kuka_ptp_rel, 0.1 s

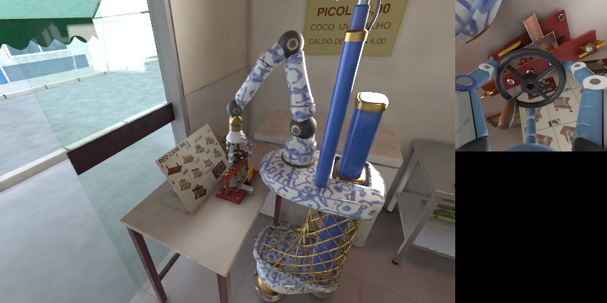R joints 23 11 45 137 -15 36 2, 342 97 185, 1 -2 -100, 85 53 0, 113, tips 0 -66 147, 55 32 147, -55 31 147. Torso joints 591. Base. Camera -55 913 772, 41 -75 -53, -89 -46 -4

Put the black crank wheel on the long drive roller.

PTP_REL {A1 -0.25, A2 0.28, A3 -0.19, A4 0.15, A5 -0.42, A6 -0.33, A7 0.42}
GRIP(97.8)
